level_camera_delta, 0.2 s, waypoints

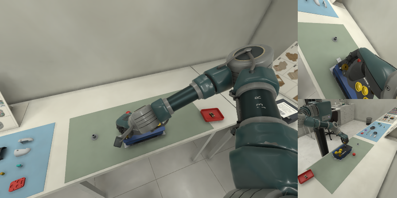R -101 525 290, 0 100 0, -76 0 64, 17, tips 14 30 124, 24 63 125, 6 61 125, -10 43 56, -22 42 51. Base. Head -20 46. Camera 609, 0 72 70, 100 0 0

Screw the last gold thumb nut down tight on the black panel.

R500507501500501499486t502512497i499494498m500494497r500500500l501499501 B500500500 E498499
